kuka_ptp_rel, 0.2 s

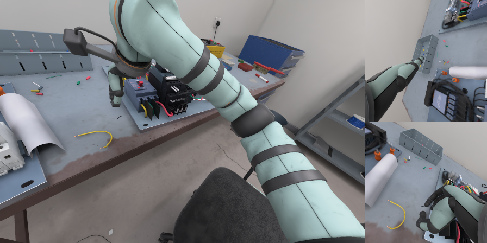R joints 111 49 -44 98 112 -122 112, 637 -48 100, -16 21 -97, 99 3 -16, 6, tips 14 25 91, 15 52 92, 6 36 63. L joints 137 64 -64 80 122 -128 74, 676 210 233, -5 27 -96, -98 15 9, 24, tips 47 -87 63, 22 -121 81, 4 -127 89. Torso joints 12. Base. Head -28 15. Camera 347 -43 316, 61 -45 -65, -41 -88 24

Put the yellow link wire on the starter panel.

R: PTP_REL {A1 -4.63, A2 -4.37, A3 -0.38, A4 1.35, A5 -7.16, A6 4.24, A7 0.67}
R: GRIP(3.7)
R: SET_thumb({thumb_x 0.0, thumb_y 0.3, thumb_z -0.9})
R: SET_index({index_x 0.2, index_y -2.2, index_z -1.7})
R: SET_middle({middle_x -0.1, middle_y -0.8, middle_z -1.2})
L: PTP_REL {A1 0.01, A2 0.03, A3 0.00, A4 0.06, A5 0.03, A6 -0.01, A7 0.04}
L: GRIP(24.3)
